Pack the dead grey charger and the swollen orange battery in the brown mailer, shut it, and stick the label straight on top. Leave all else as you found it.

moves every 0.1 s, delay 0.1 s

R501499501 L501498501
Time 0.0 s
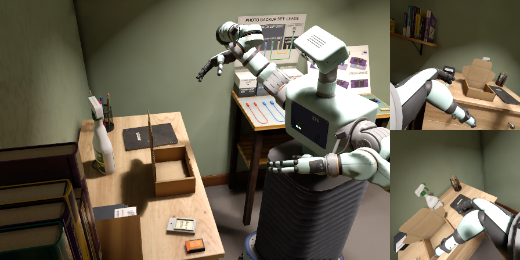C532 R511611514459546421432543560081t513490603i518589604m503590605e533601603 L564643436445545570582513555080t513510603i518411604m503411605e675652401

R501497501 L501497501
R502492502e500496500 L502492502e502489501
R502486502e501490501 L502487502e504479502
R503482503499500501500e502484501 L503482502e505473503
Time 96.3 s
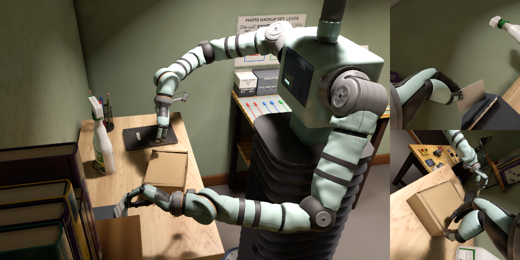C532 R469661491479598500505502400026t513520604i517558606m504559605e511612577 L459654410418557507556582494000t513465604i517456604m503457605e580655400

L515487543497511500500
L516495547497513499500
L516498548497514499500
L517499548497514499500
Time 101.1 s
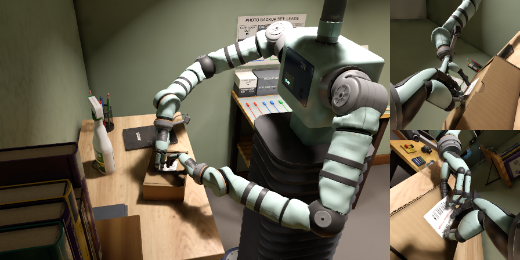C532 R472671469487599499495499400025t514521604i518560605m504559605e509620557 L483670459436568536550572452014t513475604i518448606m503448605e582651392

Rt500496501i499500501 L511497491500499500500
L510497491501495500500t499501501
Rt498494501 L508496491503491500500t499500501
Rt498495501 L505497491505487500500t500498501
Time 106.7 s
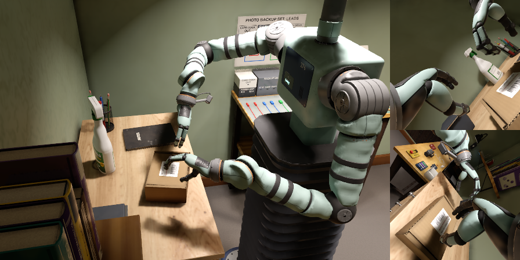C532 R489650480471596501495499400050t513508605i518571605m503571605e510609576 L486653432432571516570570484049t513492605i518429606m503429605e599663410

R508487518501500505500 L495492481499500496500
R505493509501500503500 L498496491
R502497503 L500498497
R501498501
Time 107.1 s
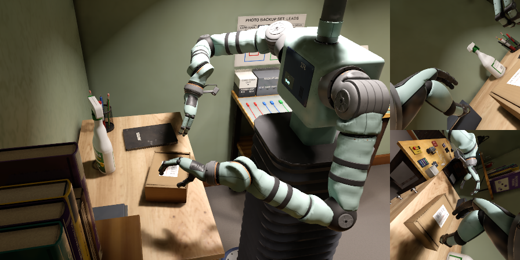C532 R491646485466594501495500400050t513508605i518571605m503571605e511607581 L484651427435574516572567484050t513492605i518429606m503429605e597661405

hold
hold
hold
hold
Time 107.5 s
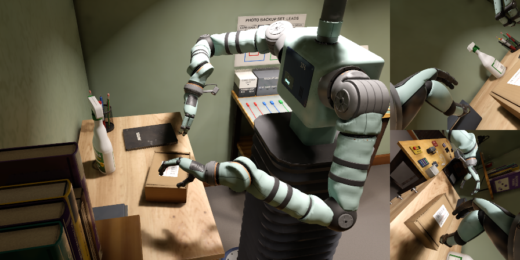C532 R491646485466594502495500400050t513508605i518571605m503571605e511607581 L484651427434574516572567484050t513492605i518429606m503429605e597661405

hold
hold
hold
hold
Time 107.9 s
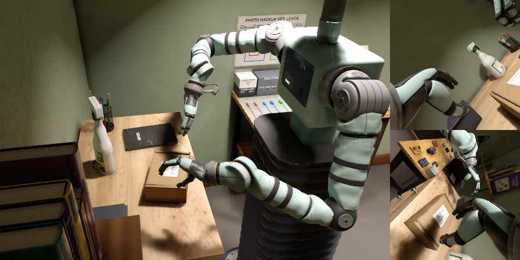C532 R491646485466594502495500400050t513508605i518571605m503571605e511607581 L484651427434574516572567484050t513492605i518429606m503429605e597661405

done
